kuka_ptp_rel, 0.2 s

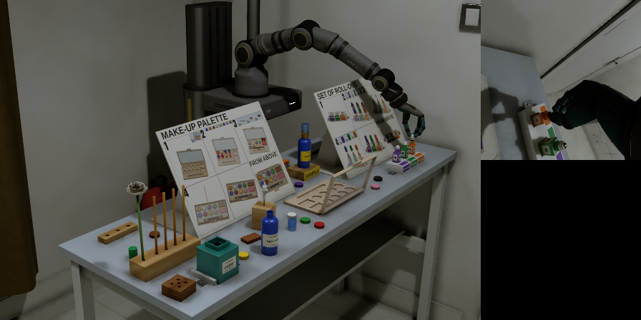R joints 2 62 17 61 1 21 -31, 683 118 101, 7 -3 -100, 87 49 5, 5, tips 13 29 104, 17 45 105, 4 48 105. Torso joints 561. Base. Camera 1522 -1814 739, -60 72 -34, 77 64 0

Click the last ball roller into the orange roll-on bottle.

GRIP(0.0)
SET_thumb({thumb_x 0.6, thumb_y 2.9, thumb_z -0.2})
